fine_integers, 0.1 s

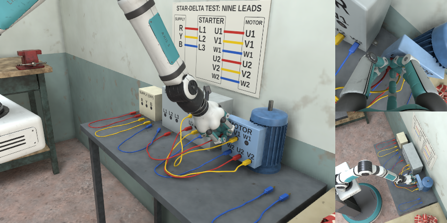R 675 -249 110, 68 -15 -71, -42 -88 -22, 11, tips 0 -14 141, 7 -4 139, 7 9 140, -5 14 142, -13 -10 142. Base. Camera -56 -674 493, 69 63 -35, 68 -74 0
67472,-24928,11005,-27736,7514,-11704,1061,0,-1365,14080,731,-359,13858,679,881,13985,-453,1445,14213,-1268,-1002,14183,0,0,0

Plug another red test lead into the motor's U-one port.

67306,-24934,10967,-27748,7513,-11676,1269,0,-1565,14080,1131,-459,13958,879,1181,14085,-653,1645,14213,-1568,-1002,14183,-13,3,0
